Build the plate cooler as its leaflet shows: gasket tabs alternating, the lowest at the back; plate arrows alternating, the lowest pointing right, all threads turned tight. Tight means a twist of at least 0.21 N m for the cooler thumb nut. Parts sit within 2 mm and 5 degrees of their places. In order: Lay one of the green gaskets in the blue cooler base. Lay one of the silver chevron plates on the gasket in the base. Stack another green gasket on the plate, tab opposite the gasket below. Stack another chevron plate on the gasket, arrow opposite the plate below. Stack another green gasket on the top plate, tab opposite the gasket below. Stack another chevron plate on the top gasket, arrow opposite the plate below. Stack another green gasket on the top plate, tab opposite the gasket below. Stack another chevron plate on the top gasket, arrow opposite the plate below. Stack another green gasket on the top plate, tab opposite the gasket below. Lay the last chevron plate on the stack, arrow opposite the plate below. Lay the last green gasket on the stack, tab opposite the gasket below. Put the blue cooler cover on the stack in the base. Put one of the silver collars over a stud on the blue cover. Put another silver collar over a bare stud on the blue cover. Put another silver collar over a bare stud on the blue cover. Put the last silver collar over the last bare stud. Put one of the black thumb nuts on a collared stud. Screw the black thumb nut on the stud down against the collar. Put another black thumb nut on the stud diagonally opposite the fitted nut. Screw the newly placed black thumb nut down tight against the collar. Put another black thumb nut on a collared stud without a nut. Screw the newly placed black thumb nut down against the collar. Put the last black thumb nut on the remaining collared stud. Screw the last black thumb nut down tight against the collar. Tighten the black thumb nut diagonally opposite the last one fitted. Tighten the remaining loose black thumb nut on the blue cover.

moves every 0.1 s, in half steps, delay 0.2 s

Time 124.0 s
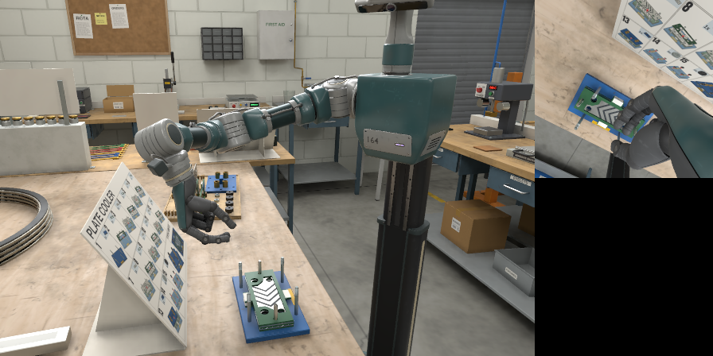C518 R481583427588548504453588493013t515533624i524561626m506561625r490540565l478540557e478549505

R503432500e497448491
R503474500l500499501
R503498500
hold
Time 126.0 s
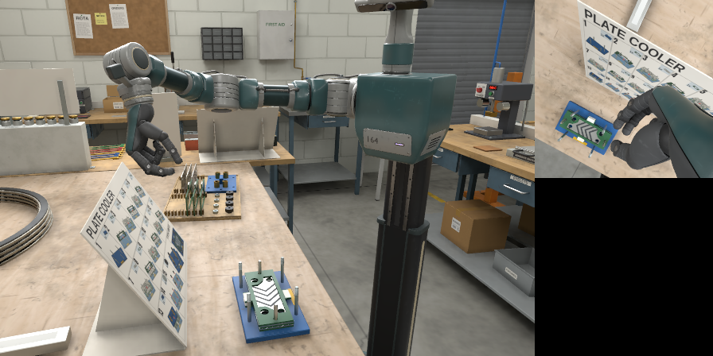C518 R448553443575566489434572481013t515533624i524561626m506561625r490540566l479539560e473526518

R337426710484512553500e515466618
R363440719490512551500e520478615
R391456712496510545500e526490601
R420470690499510537500e527498584
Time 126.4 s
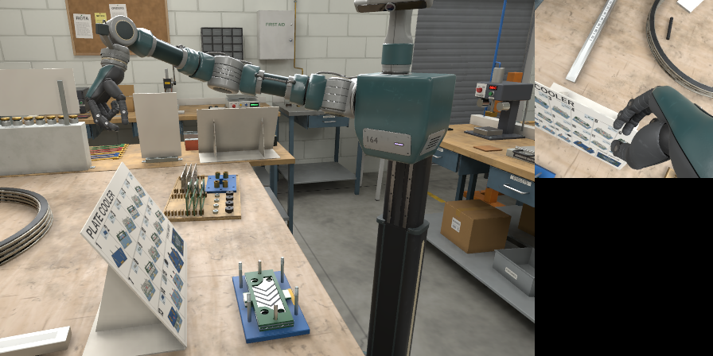C518 R410539482546585474411541479013t515533624i524561626m506561625r490540566l479539560e473515543

R447484654502508528500e521504563
R470492605502506520500e516508543
R488496555e506502519
R499498517
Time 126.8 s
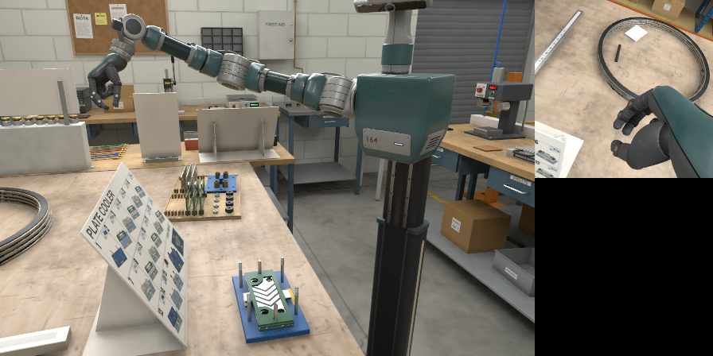C518 R394534519523593471403519484013t515533624i524561626m506561625r490540566l479539560e478514562

R503498500501500501500
hold
hold
R505498506
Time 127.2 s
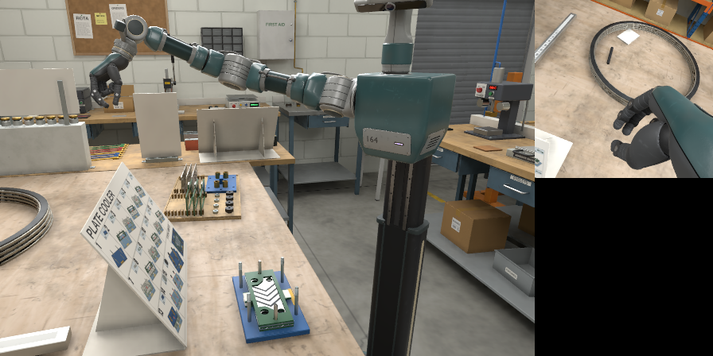C518 R392534522521594471403517484013t515533624i524561626m506561625r490540566l479539560e480514565

R501498524500502503500
R491500563501504510500
R481504617502506517500e518508540
R477514672506508521500e527514555
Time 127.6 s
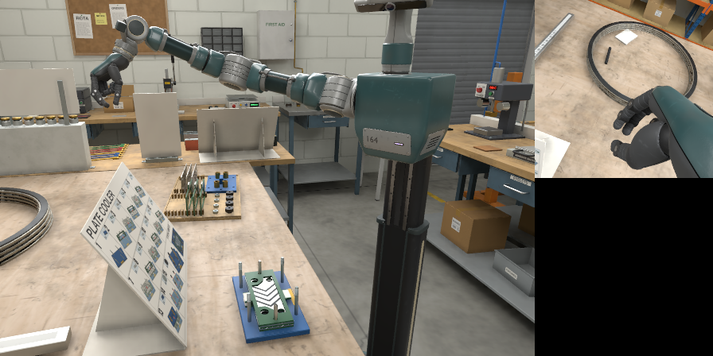C518 R391534526519594471402515485013t515533624i524561626m506561625r490540566l479539560e480515566

R482534714510512526500e535528569
R494564742513514526500e543542575
R512598752518512522500e549560572
R532632744522512518500e547570565
